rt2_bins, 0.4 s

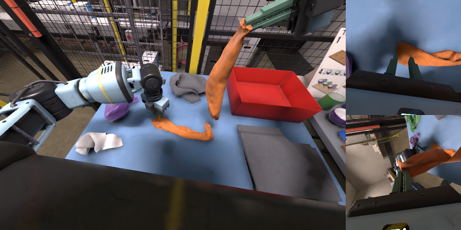R 516 -113 412, 0 89 -46, 1 -46 -89, 4. L 496 130 51, -1 -1 -100, -42 -91 1, 28. Base. Head 8 54. Camera 186 10 500, 57 9 -81, 15 -99 0

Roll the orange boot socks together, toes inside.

0 128 128 128 128 128 128 254 128 128 106 128 128 128 189 128 128 128 128 128
